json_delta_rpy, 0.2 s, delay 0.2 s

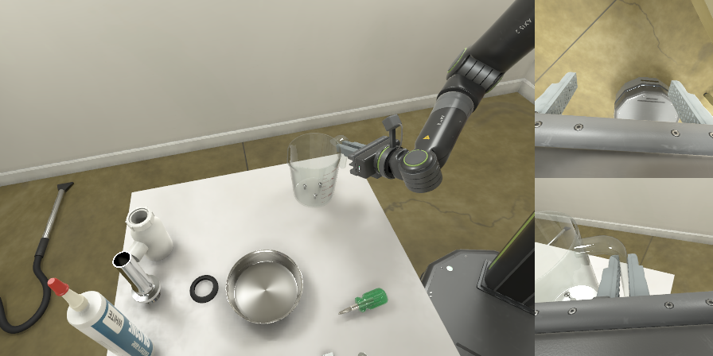R 167 -549 97, -32 -88 -34, -94 35 -4, 9. L 641 234 108, 0 0 -100, 0 -100 0, 110. Camera 734 -317 640, -52 -45 -73, -57 81 -9

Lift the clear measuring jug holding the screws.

{"right": {"position": {"x": -0.2, "y": 0.3, "z": 18.8}, "grip": 0.00}}
